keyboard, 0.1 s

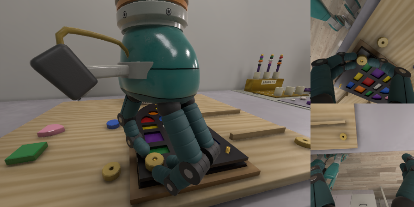R 353 49 148, -1 100 0, 98 1 22, 126, tips 0 -94 133, 12 93 134, -12 93 134. L -1 120 120, 1 100 0, -71 0 71, 23, tips 0 21 129, 12 -20 131, -12 -20 131. Base. Camera 981, 0 31 95, 100 0 0

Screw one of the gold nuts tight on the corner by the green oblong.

-
